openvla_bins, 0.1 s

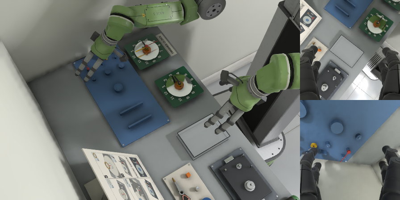R -210 -133 1216, -49 46 74, -37 65 -66, 126, tips 18 -74 147, 18 74 147, -18 73 147, -18 -74 147. L 203 16 957, -40 32 86, 38 -80 47, 126, tips 18 74 147, 18 -74 147, -18 -74 147, -18 74 147. Base. Camera 1054, 1 -49 -87

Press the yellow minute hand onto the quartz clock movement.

130 130 129 128 128 128 255 128 128 128 128 128 128 128 128 128 128 128 128 128 128 128 128 128 128 255 128 128 128 128 128 128 128 128 128 128 128 128 128 128 128
